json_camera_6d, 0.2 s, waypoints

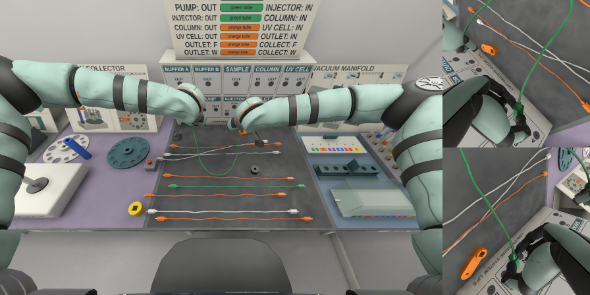R 82 -85 578, 48 -10 87, -88 2 48, 3, tips 15 27 91, 16 49 92, 6 38 53. L -119 -88 546, -63 0 78, -78 -1 -63, 3, tips 15 -27 91, 15 -49 91, 6 -38 53. Base. Head 0 46. Camera 1389, 0 -62 -79
{"right": {"position": [0.082, -0.085, 0.578], "rotation": [0.069, 0.995, 0.078, -0.875, 0.023, 0.483], "gripper": 0.003, "thumb": [0.015, 0.027, 0.091], "index": [0.016, 0.049, 0.092], "middle": [0.006, 0.038, 0.053]}, "left": {"position": [-0.119, -0.088, 0.546], "rotation": [-0.005, 1.000, -0.010, -0.775, -0.010, -0.632], "gripper": 0.003, "thumb": [0.015, -0.027, 0.091], "index": [0.015, -0.049, 0.091], "middle": [0.006, -0.038, 0.053]}, "base": [0.000, 0.000, 0.000], "head": [0.001, 0.802]}

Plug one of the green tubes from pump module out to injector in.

{"right": {"position": [0.053, -0.093, 0.588], "rotation": [0.190, 0.980, 0.066, -0.900, 0.147, 0.411], "gripper": 0.000, "thumb": [0.016, 0.041, 0.084], "index": [0.018, 0.036, 0.084], "middle": [0.006, 0.038, 0.054]}, "left": {"position": [-0.111, -0.096, 0.551], "rotation": [-0.080, 0.997, 0.002, -0.833, -0.065, -0.549], "gripper": 0.000, "thumb": [0.016, -0.036, 0.086], "index": [0.016, -0.042, 0.088], "middle": [0.005, -0.037, 0.054]}, "base": [0.000, 0.000, 0.000], "head": [0.001, 0.802]}
